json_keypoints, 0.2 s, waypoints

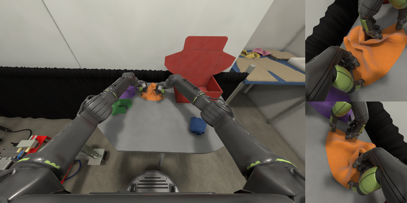R 677 -59 801, 0 0 -100, 80 60 0, 33, tips 15 23 124, 21 71 125, 4 70 125, -12 71 122, -28 74 109. L 701 74 798, -1 0 -100, -83 55 1, 33, tips 15 -23 125, 21 -71 125, 4 -71 125, -13 -72 122, -28 -74 109. Base. Head 0 48. Camera 104 0 1360, 67 0 -74, 0 -100 0
{"right": {"points": [676.8, -59.5, 921.3, 655.4, -75.2, 801.2, 697.9, -43.2, 801.3], "thumb": [14.9, 22.5, 124.2], "index": [21.2, 71.1, 125.4], "middle": [3.6, 70.3, 125.4], "ring": [-12.5, 71.1, 121.7], "little": [-27.7, 74.0, 109.2]}, "left": {"points": [702.4, 74.2, 917.9, 679.2, 89.0, 798.2, 723.4, 59.6, 797.7], "thumb": [14.9, -22.7, 124.6], "index": [21.0, -70.6, 125.1], "middle": [4.0, -71.1, 125.2], "ring": [-12.7, -72.0, 121.6], "little": [-27.7, -73.9, 109.0]}, "base": [0.0, 0.0, 0.000], "head": [-0.001, 0.837]}

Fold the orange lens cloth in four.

{"right": {"points": [677.4, -58.7, 915.3, 655.5, -75.2, 795.5, 698.2, -42.8, 795.2], "thumb": [14.9, 21.7, 124.2], "index": [21.2, 71.0, 125.5], "middle": [3.6, 70.3, 125.5], "ring": [-12.5, 71.9, 121.8], "little": [-27.7, 73.8, 109.2]}, "left": {"points": [701.6, 74.9, 912.0, 678.7, 89.6, 792.1, 723.2, 59.7, 791.9], "thumb": [15.2, -22.8, 124.5], "middle": [4.0, -71.8, 125.2], "ring": [-12.7, -72.5, 121.6], "little": [-27.5, -74.6, 109.0]}, "base": [-0.6, -0.7, 0.000]}
